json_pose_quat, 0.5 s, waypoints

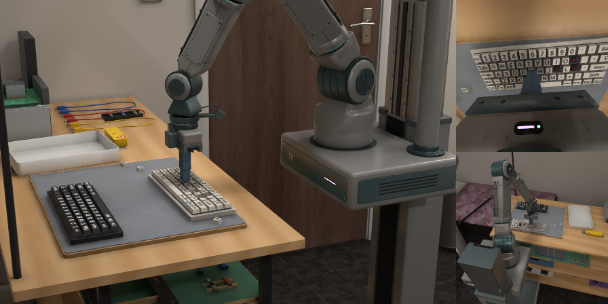R 452 -70 57, 1 0 -100, -3 100 0, 0. Base. Camera 988 1479 646, -37 -88 -31, -92 39 0
{"arm": {"position": [0.452, -0.070, 0.057], "rotation": [0.003, -0.015, 1.000, -0.002], "gripper": 0.000}, "base": [0.000, 0.000, 0.000]}

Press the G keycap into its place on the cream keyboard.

{"arm": {"position": [0.452, -0.070, 0.035]}}
